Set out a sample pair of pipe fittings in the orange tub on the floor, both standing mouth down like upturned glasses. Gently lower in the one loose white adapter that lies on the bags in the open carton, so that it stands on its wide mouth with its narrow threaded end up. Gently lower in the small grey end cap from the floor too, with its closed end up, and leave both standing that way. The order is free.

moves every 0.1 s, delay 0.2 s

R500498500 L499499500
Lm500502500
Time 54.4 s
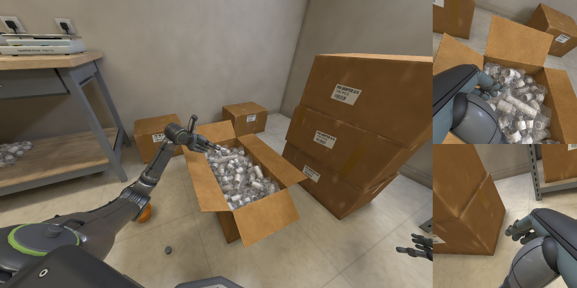C535 R686658308464563569593515534114t518487647i525624648m505625649r485625645l467623622e647621182 L497615408582556510539457418114t518513647i525376648m505376649r485375645l467377622e418630333

Li498500500m500523498r500512501l500503502
R499499500 Li495500500m500552482r500549492l502526508
Li494500499m502565454r502570465l507563495
Li495500499m503548449r503561437l509573462
Lm502521463r503529444l506548446
Lm501505485l502515456
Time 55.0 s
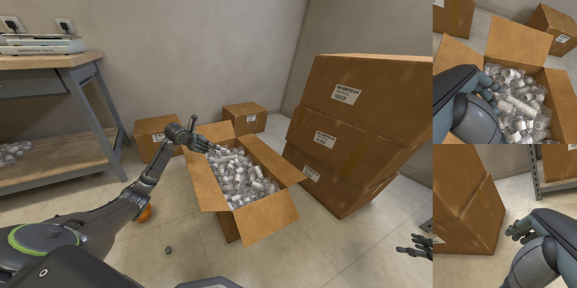C535 R686658308464563569593515534114t518487647i525624648m505625649r485625645l467623622e647621182 L497614408582556510539457418083t518513647i519376648m507446602r488451597l474451605e418630333

Lm500502492l499499480
Lm500500494r500500497l500498494
Ll501499497
Ll501500498
hold
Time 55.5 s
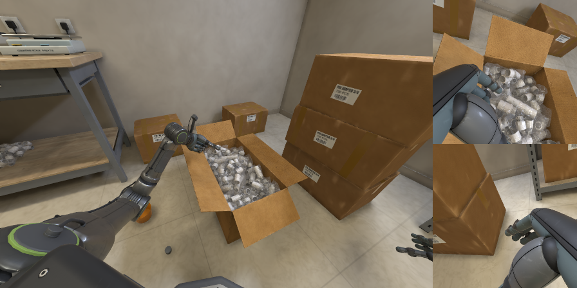C535 R686658308464563569593515534114t518487647i525624648m505625649r485625645l467623622e647621182 L496614408582556510539457418083t518513647i518376647m507448589r488452579l474454572e418630333

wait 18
L487500494502501502500t500499500i500504501
L474500488504502505500t500496501i500510502
L457501480506503510500t500493501i500513502
L448502472507505513500t500491501i500513501
L444506465507507516500t500489500i500512500
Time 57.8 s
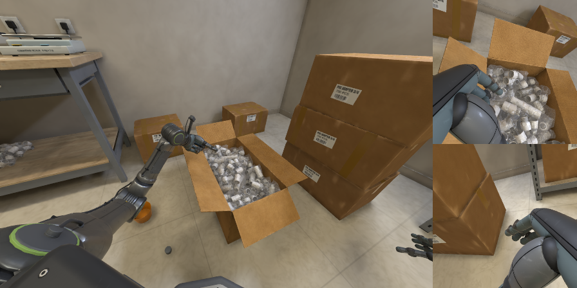C535 R686658308464563569593515534114t518487647i525624648m505625649r485625645l467623622e647621182 L490615405580559511540462416074t518509648i518385649m507448588r488452578l475454571e411629331

L444509459507509517500t500489500i500511500
L448514455506511518500t500489500i500511500
L451518452506512519500t500489500i500510500
L456525450505513519500t500489500i500504500
L461531451504514519500t500489500i500504500
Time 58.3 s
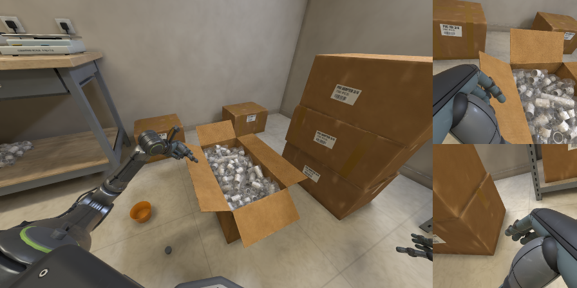C535 R686658308464563569593515534114t518487647i525624648m505625649r485625645l467623622e647621182 L467620389564576509536481409049t518492648i518403649m507448588r488452578l475454571e383623319

L467540454502514518500t500501500i500502500
L471547458502513516500t500493500i500512499m500500498r500500499l500499498
L476555463501512513500t499500500i500501500m501500500r500500501l500500499
L479560468502510511500t500495500i499500500m500500501r500500501
R500499499 L481563471502509510500t500497500i500497500m500500501r500500501
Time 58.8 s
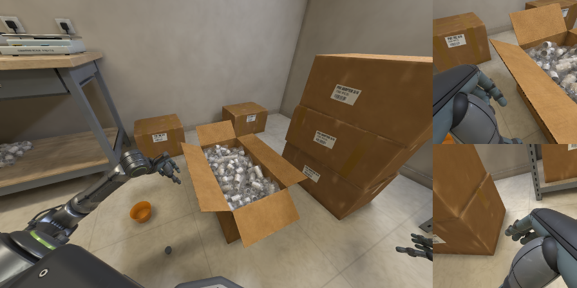C535 R686658308464563569593515534114t518487647i525624648m505625649r485625645l467623622e647621182 L451640369544590503520493402035t518483648i518411649m508448588r488452578l474454570e368624299

L481564472502508510500
L481564471502508510500
L481563470502508510500
L481563468502508510500
L481562467502508511500
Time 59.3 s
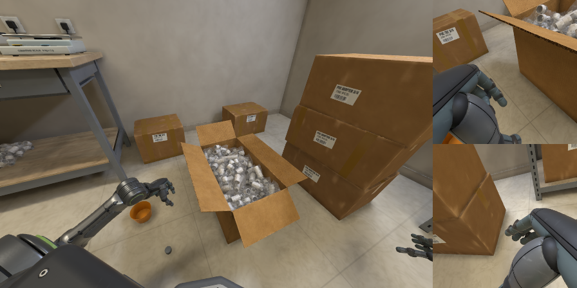C535 R686658308464563569593515534114t518487647i525624648m505625649r485625645l467623622e647621182 L444664358532595501510497401033t518480648i518410649m507448588r488452579l474454571e371637272

L481561466502508511500
L482560464502509511500
L482560463501509511500
L483560462501508511500
L484560463501507510500
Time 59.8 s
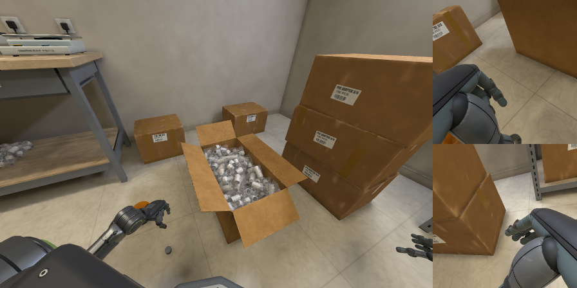C535 R686658308464563569593515534114t518487647i525624648m505625649r485625645l467623622e647621182 L436690344517599500497501400033t518480648i518410649m507448588r488452579l474454571e379644246

L486559465501506509500
L490552472500505507500
L494542481500504505500
L497526490500502503500
L499513495
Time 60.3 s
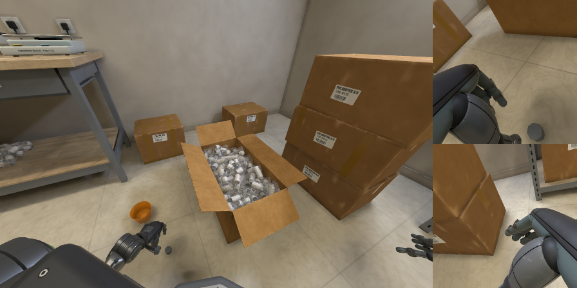C535 R686658308464563569593515534114t518487647i525624648m505625649r485625645l467623622e647621183 L430713332505600500488500401033t518480648i518410649m507448588r488452579l474454571e390647228

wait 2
L500500500
hold
L504504500
L511512500
L515521500
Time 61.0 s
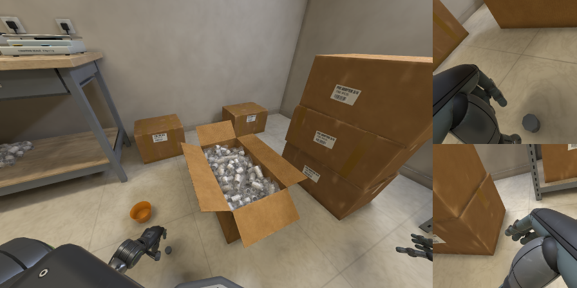C535 R686658308464563569593515534114t518487647i525624648m505625649r485625645l467623622e647621183 L430716330504600500488500401033t518480648i518410649m507448588r488452579l474454571e392648227

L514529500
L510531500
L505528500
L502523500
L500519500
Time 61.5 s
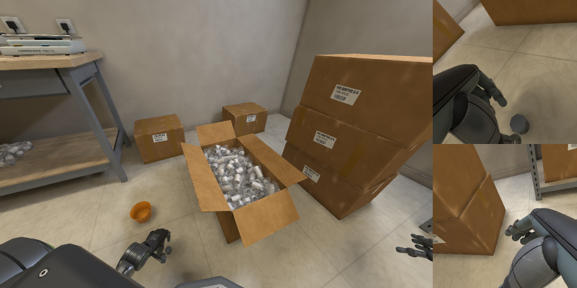C535 R686658308464563569593515534114t518487647i525624648m505625649r485625645l467623622e647621183 L434727330504600500488500401033t518480648i518410649m507448588r488452579l474454571e401652227

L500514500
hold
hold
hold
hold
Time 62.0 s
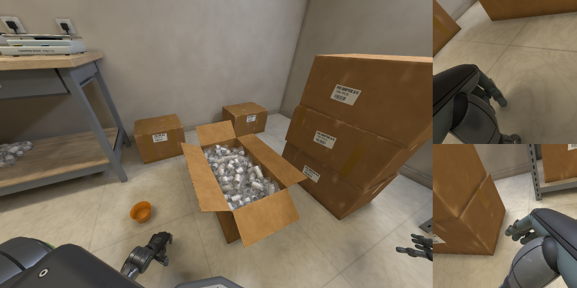C535 R686658308464563569593515534114t518487647i525624648m505625649r485625645l467623622e647621183 L434732330504600500488500401033t518480648i518410649m507448588r488452579l474454571e403653228

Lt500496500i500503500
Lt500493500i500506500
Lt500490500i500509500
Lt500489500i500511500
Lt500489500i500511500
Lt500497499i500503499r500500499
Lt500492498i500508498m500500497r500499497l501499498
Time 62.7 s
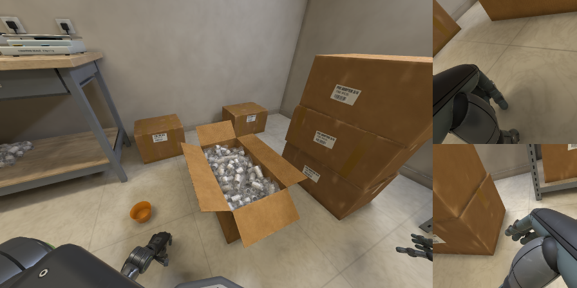C535 R686658308464563569593515534114t518487647i525624648m505625649r485625645l467623622e647621183 L435732330504600500488500401016t518468648i518420649m507448588r488452579l474454571e403653228

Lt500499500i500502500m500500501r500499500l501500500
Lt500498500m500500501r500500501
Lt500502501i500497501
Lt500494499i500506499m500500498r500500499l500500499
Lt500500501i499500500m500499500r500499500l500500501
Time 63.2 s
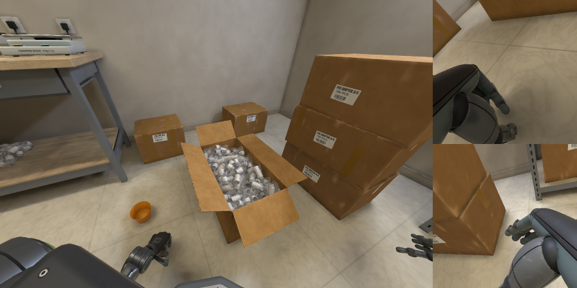C535 R686658308464563569593515534114t518487647i525624648m505625649r485625645l467623622e647621183 L435732330504600500488500401008t518463648i519425649m508448589r488452579l475454570e403653228

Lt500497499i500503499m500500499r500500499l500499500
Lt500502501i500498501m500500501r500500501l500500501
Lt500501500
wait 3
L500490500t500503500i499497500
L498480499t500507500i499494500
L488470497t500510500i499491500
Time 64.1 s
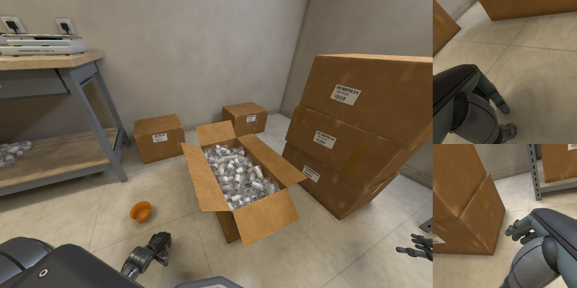C535 R686658308464563569593515534114t518487647i525624648m505625649r485625645l467623622e647621183 L435732330504600500488500401007t518462648i519426649m508448588r488452579l474454571e403653228

L477469494t500511500i500489500
L465474492t500511500i500488500
L460483492t500508500
L463490492t500505500
L471494494
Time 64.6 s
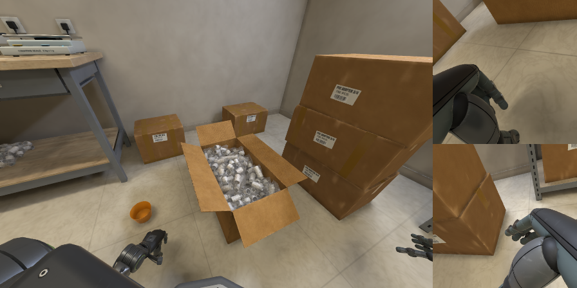C535 R686658308464563569593515534114t518487647i525624648m505625649r485625645l467623622e647621183 L427721329503600500488500401028t518476648i518412649m508448588r488452579l474454571e390646226

L482497496
hold
hold
hold
hold
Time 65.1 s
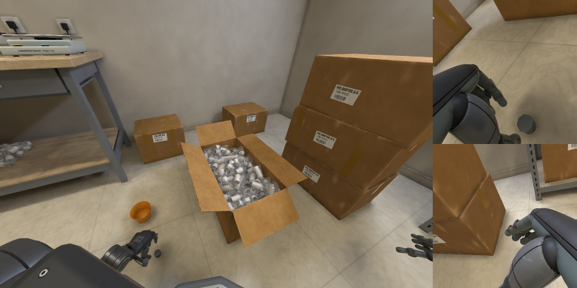C535 R686658308464563569593515534114t518487647i525624648m505625649r485625645l467623622e647621183 L418720327504600500488500401033t518479648i518409649m508448588r488452579l474454571e382641225

L506510499
L511521499
L512528499
L508528499
L503524499
L501520499
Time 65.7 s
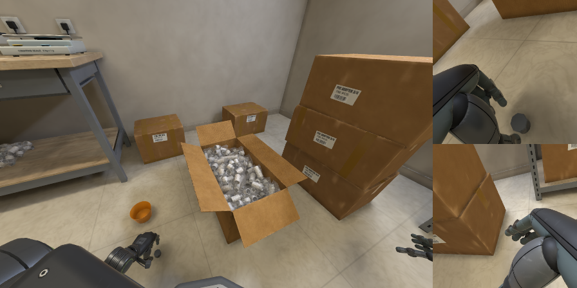C535 R686658308464563569593515534114t518487647i525624648m505625649r485625645l467623622e647621183 L420726326504600500488500401033t518479648i518409649m508448588r488452579l474454571e389645225

L500513500
hold
hold
L500500500
hold
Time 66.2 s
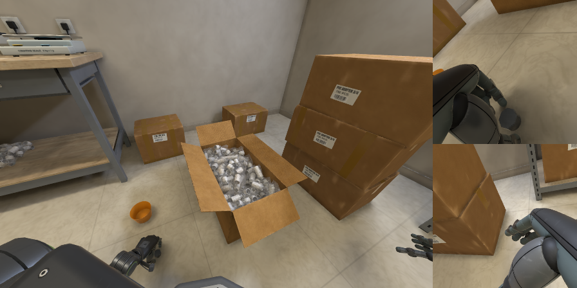C535 R686658308464563569593515534114t518487647i525624648m505625649r485625645l467623622e647621183 L421732326504600500488500401033t518479648i518409649m508448588r488452579l474454571e391647226

hold
Lt500495500i500504500
Lt500492500i500508500
Lt500489500i500511500
Lt500489500i500511500
Lt500496500i500502500
Lt500496499i500506498m500500499r500500499l501500499
Lt501491497i502512496m500500496r500500496l501500497
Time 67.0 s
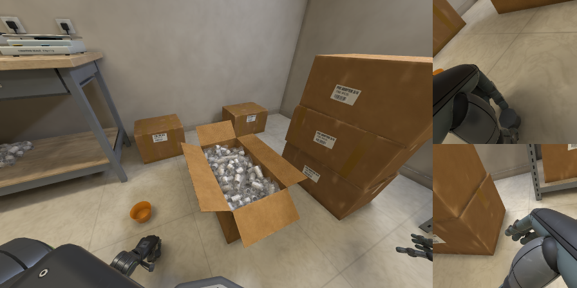C535 R686658308464563569593515534114t518487647i525624648m505625649r485625645l467623622e647621183 L421732326504600500488500401016t518468648i518420650m508448588r488452579l474454571e391647226

Lt501486496i502517495
Li502514496m500500496r500500496l501500497
Lt502485496i502514496m500500496r500500497l501499497
Li502514497m500500496r500500497l501499497
Lm500500496r500500497l500499497
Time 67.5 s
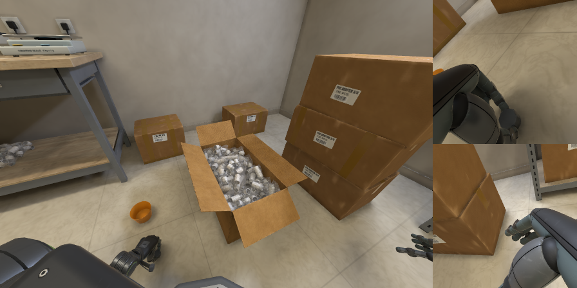C535 R686658308464563569593515534114t518487647i525624648m505625649r485625645l467623622e647621183 L421732326504600500488500401015t518468647i518422648m508448583r488452574l475453567e391647226

Lm500500496r500499497l500500497
hold
Lt501487497i502515496m500500497r500499497l500499497
hold
L500497500m500499498r499499497
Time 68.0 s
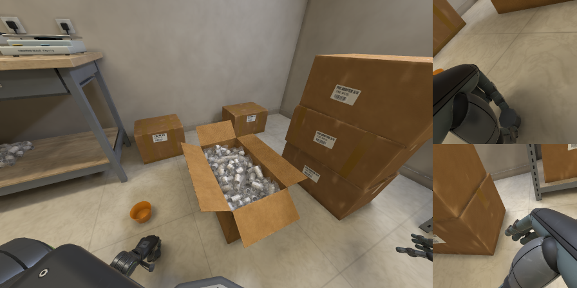C535 R686658308464563569593515534114t518487647i525624648m505625649r485625645l467623622e647621183 L421732326504600500488500401014t518467647i518421649m508448578r489451570l475453563e391647226

L500485501
L499470502m500499498r499498499l500499499
L495456507
L490449514499499501500
L481455529499499502500
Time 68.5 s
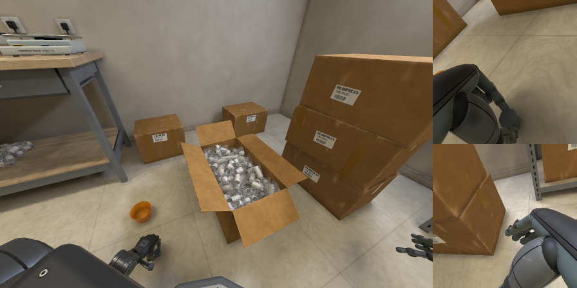C535 R686658308464563569593515534114t518487647i525624648m505625649r485625645l467623622e647621183 L421727327504600500488500401015t518468647i518422649m508447575r488450567l474451561e387645225

L472467543499498502500
L465479553500498503500
L462484557500497503500
L461486558501496503500
L461486558501494503500
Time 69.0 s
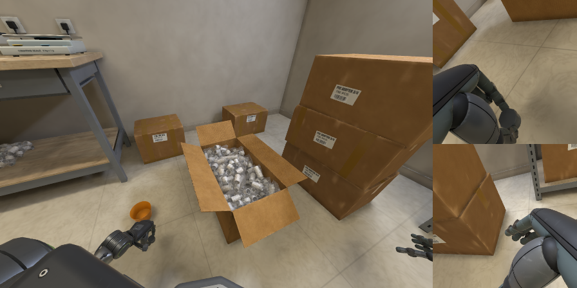C535 R686658308464563569593515534114t518487647i525624648m505625649r485625645l467623622e647621183 L411712341501600499490499401015t518468647i518422649m508447574r488449567l474451560e372638243

L460486557501493502500
L460487557501491500500
L458492556501489498500
L459499553501487497500
L466507543501488497500
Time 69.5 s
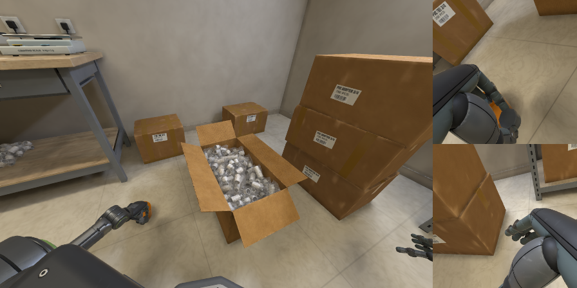C535 R686658308464563569593515534114t518487647i525624648m505625649r485625645l467623622e647621182 L395707365499600499499499400015t518468647i518422649m508447574r488449567l474451560e364631264

L475513531501490497500
L485511518
L493507508
hold
hold
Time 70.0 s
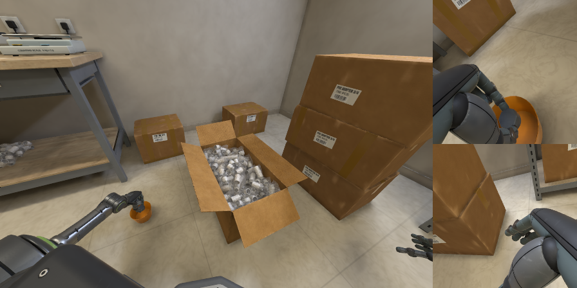C535 R686658308464563569593515534114t518487647i525624648m505625649r485625645l467623622e647621182 L383710380504600499513499401015t518468647i518422649m508447574r488449567l474451560e365630275

hold
L500509502501499501500
L499518504
L499527504
L500530503
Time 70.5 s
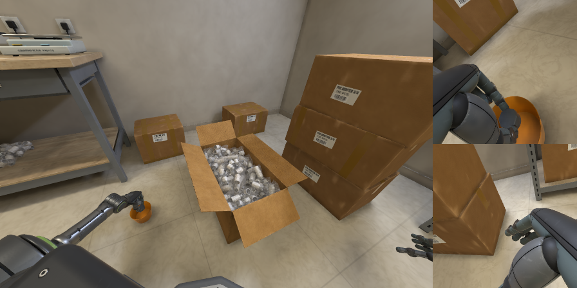C535 R686658308464563569593515534114t518487647i525624648m505625649r485625645l467623622e647621182 L383713381503600500514500401015t518468647i518422649m508447574r488449567l474451560e367632275

L500532501
L500532500
L500529500
L500525499
L500515500
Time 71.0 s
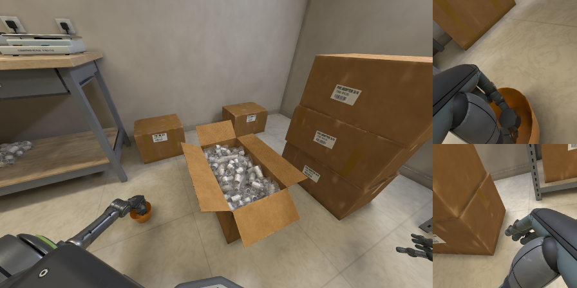C535 R686658308464563569593515534114t518487647i525624648m505625649r485625645l467623622e647621182 L383726381503600500514500401015t518468647i518422649m508447574r488449567l474451560e375639277

L500507500
hold
hold
hold
hold
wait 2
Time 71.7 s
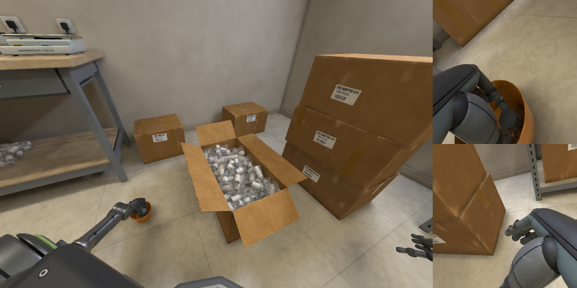C535 R686658308464563569593515534114t518487647i525624648m505625649r485625645l467623622e647621182 L383730381503600501514500401015t518468647i518422649m508447574r488449567l474451560e377640278

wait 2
L500501500
L500502500
L500504500
L500504500
L500504500
L500504500
L500503500
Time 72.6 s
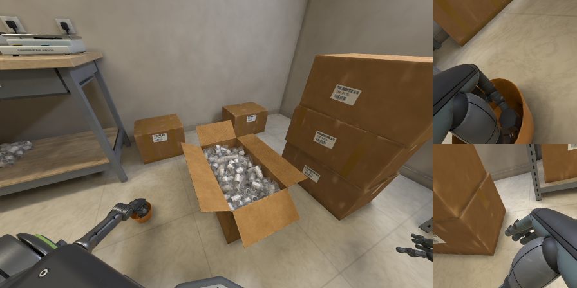C535 R686658308464563569593515534114t518487647i525624648m505625649r485625645l467623622e647621182 L383731381503600501514500401015t518468647i518422649m508447574r488449567l474451560e378641279

L500504500
L500505500
L500499500
L500499499
hold
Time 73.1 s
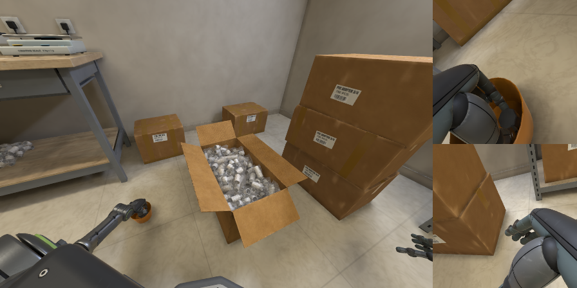C535 R686658308464563569593515534114t518487647i525624648m505625649r485625645l467623622e647621182 L383732382503600501514501401015t518468647i518422649m508447574r488449567l474451560e379641279

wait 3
Lt501490498i501510498r500499499
Lt500497499i500503499r500500499
Lt500501500i500499500r500501500
Lr500500501
Lt500501500i500499500
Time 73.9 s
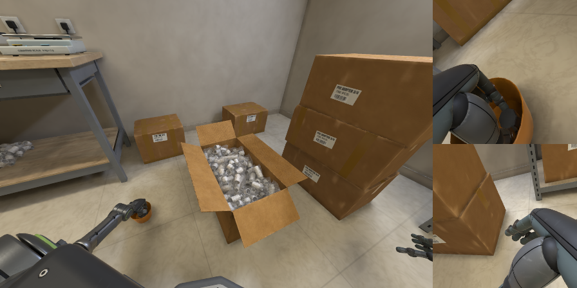C535 R686658308464563569593515534114t518487647i525624648m505625649r485625645l467623622e647621182 L383732381503600501514500401017t518469647i518421649m508447574r488449567l474451560e378641279

Lt500501500
Lt500503500i500497500
Lt500504500i500496500
Lt500503500m500500501r500501501l500500501
Lm500501507r500501502l501503503
Lr500504505l501502506
Lm500500507r500502508l500501504
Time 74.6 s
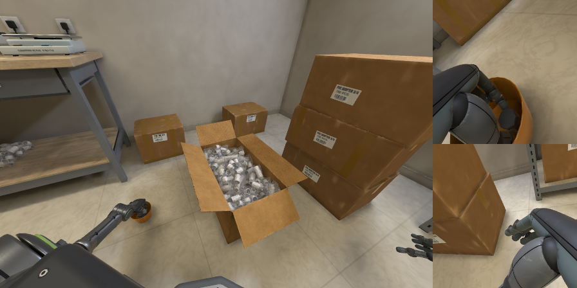C535 R686658308464563569593515534114t518487647i525624648m505625649r485625645l467623622e647621182 L383732381503600501514500401024t518473648i518416649m508447575r488450568l474451561e378641279

L500498500m499500507l500501503
L500492500m499500507l500500504
L500485500m500501504r500500503l500499503
L500478500m500500502l500499503
L499473500m500500501l501500502
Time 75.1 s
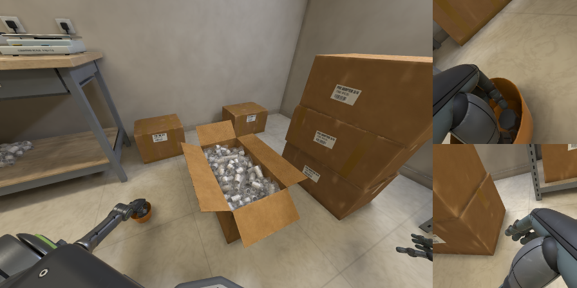C535 R686658308464563569593515534114t518487647i525624648m505625649r485625645l467623622e647621182 L383731381503600501514500401024t518473648i518415649m507448587r488452577l474453568e377640278

L499463500l501501502
L500452500
L500443500
L500442499
L500450500
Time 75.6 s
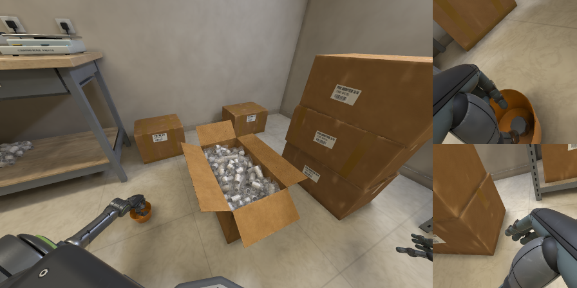C535 R686658308464563569593515534114t518487647i525624648m505625649r485625645l467623622e647621182 L383717381502600501514501401024t518473648i518415649m507448588r488452578l475453571e368633276

L500462500
L500477500
hold
hold
hold
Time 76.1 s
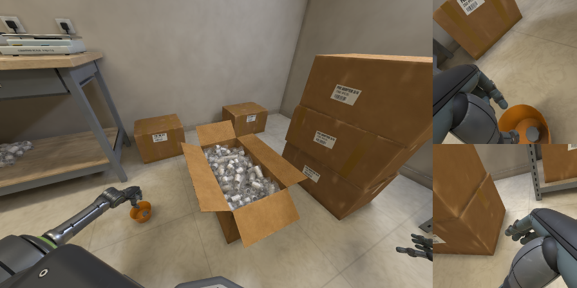C535 R686658308464563569593515534114t518487647i525624648m505625649r485625645l467623622e647621182 L383700382502600501514501401024t518473648i518415649m507448588r488452578l475453571e360625276

hold
Lt500502501i499497501
Lt500511502i499487502
Lt500524502i499476501
Lt500530500i500468498
Lt501529497i501475497
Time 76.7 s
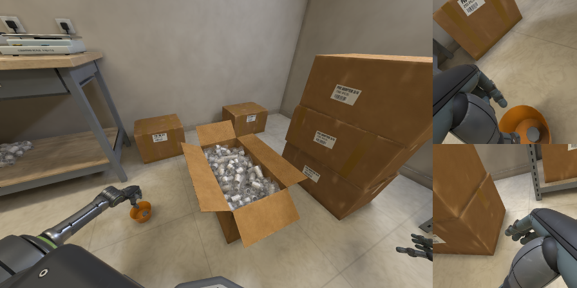C535 R686658308464563569593515534114t518487647i525624648m505625649r485625645l467623622e647621182 L383699381503600501514500401049t517489650i517397651m507448588r488452578l475453571e360624276

Li501485497
Lt500509498
hold
hold
hold
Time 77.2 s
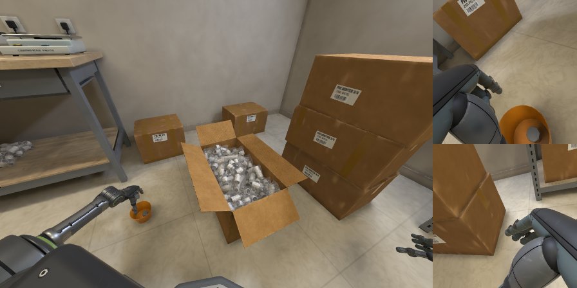C535 R686658308464563569593515534114t518487647i525624648m505625649r485625645l467623622e647621182 L383699382503600501514500401083t518513647i518376648m507448588r488452578l475453571e360624276

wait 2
R500495500e500496501 L500495500e500496500
R500488500e500489501 L500488500e500489500
R500479500e500480500 L500479500e500480500
R500471499e501473500 L500471499e499473500
R500466499e502469499 L500466499e497469500
R500467499e502470500 L500467500e498470500
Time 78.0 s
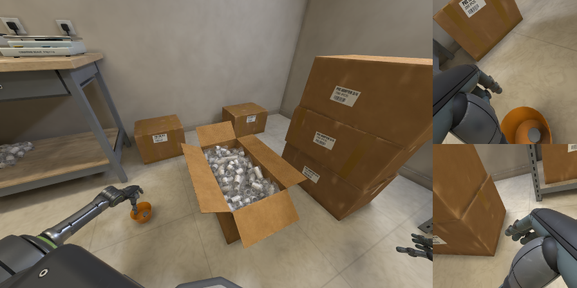C535 R685660302465563569593515534114t518487647i525624648m505625649r485625645l467623622e645622177 L381702378503600501514500401083t518513647i518376648m507448588r488452578l475453571e358626273

R499469500e501472500 L500469500e499471501
R499472500e500474501 L500472500e500473501
R500472500e500474501 L500473500e500473501
R500474500e499475501 L500474500e501474500
R500473500e500474501 L500473500e501474500
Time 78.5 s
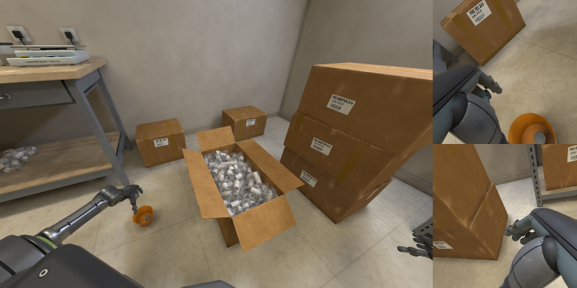C535 R687654310463563569592515536114t518487647i525624648m505625649r485625645l467623622e650617183 L382696379503600501516500401083t518513647i518376648m507448588r488452578l475453571e360620273

R500475499e499475501 L500475500e502475500
R500480499e497479502 L500480500e504479500
hold
hold
hold
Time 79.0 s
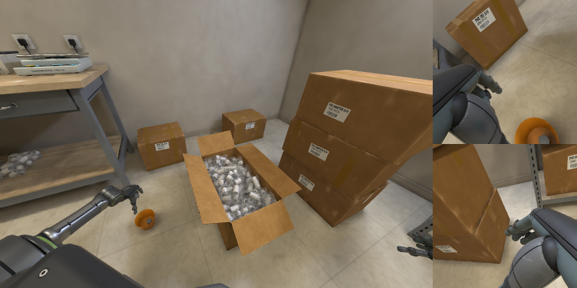C535 R680657310464563569593515534114t518487647i525624648m505625649r485625645l467623622e640619185 L376698385503600501514500401083t518513647i518376648m507448588r488452578l475453571e353623279

hold
L501497500500499499500i500502501
L510493503500498498500t500496501i500509501
L521486508501497496500t500493501i500512501
L536478513502496494500t500490501i500513501
L545471516502495492500t500490500i500510500
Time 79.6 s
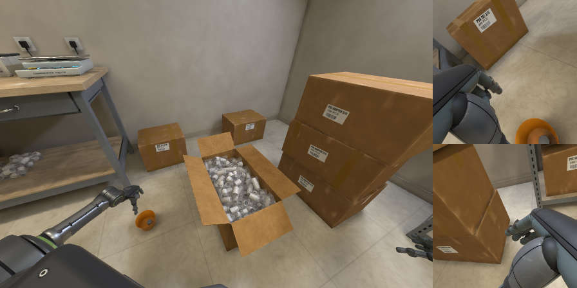C535 R689658313463563568592515536114t518487647i525624648m505625649r485625645l467623622e653621187 L385699381504600501518500402077t518511647i518383649m507448588r488452578l475453571e364625275

L552466518502494492500t500489500i500511500
L553462518502493492500t500489500i500511495
L554460517502492492500t500490499i500511489
L553459517502492492500t500490495i500510484
L553457517502492493500t500489488i501509485
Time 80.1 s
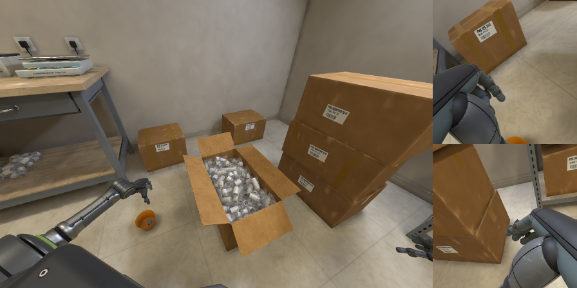C535 R689658313463563568592515536114t518487647i525624648m505625649r485625645l467623622e653621187 L405686388514599505526501403051t518494648i518402647m507448588r488452578l475453571e369629282

L551456517502492494500t501489483i501503492
L551455517502492495500t501492486i501502496
L550454517502492496500t501496491
L551454517502492497500t499499500
L551455518501493499500t500496501i501504499m500500498r500499498l500500498
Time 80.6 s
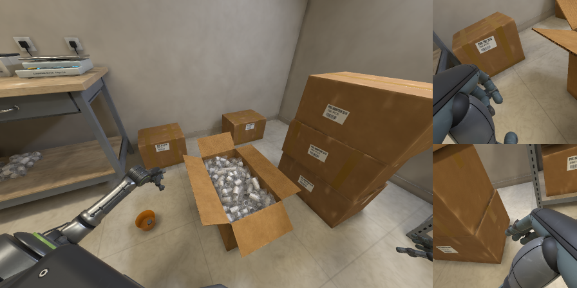C535 R689658313463563568592515536114t518487647i525624648m505625649r485625645l467623622e653621187 L426669396522597510537501407030t519478631i519412630m507448588r488452578l475453571e381634295

L553457519499493501500t500499499i500501500m500500501r500499500l501500500
L555461521497494503500t500498499i500502500m501500500
L559469522496494505500t500501498i499498501m500500501r500500501l500500501
L562478524495494505500
L565490523495494506500t501501499
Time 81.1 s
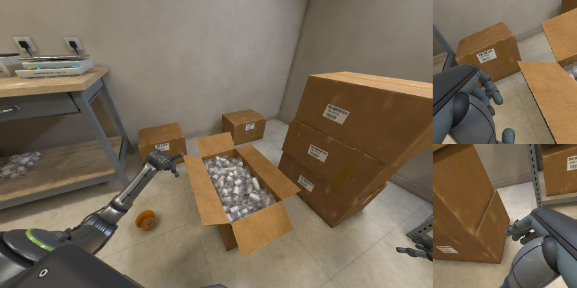C535 R689658313463563568592515536114t518487647i525624648m505625649r485625645l467623622e653621187 L448651404521597512547501412026t519475629i520414629m508448588r488452578l475453570e407639315

L567500522496495506500
L568509518496496507500
L567515515497498508500
R499498500 L566520510498500510500
L562522506499502511500
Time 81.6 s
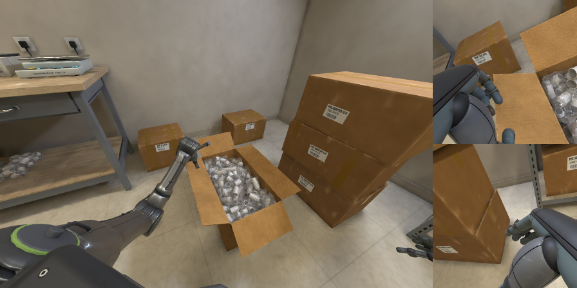C535 R689658313463563568592515536114t518487647i525624648m505625649r485625645l467623622e652621186 L474650414512599507553499415028t520476628i519413630m507448588r488452578l474453571e445640326

L553520502499503510500
L540516500500503508500
L523510499
hold
hold
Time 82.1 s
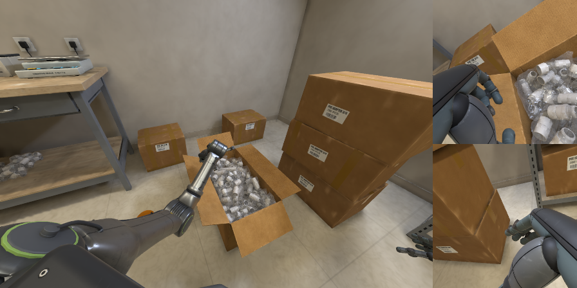C535 R688658313463563568592515536114t518487647i525624648m505625649r485625645l467623622e652621186 L496657416499600504551504414028t520476628i519412630m507448588r488452578l474453571e469639324

L500500500
hold
hold
L510502501
L521505502
L536508504
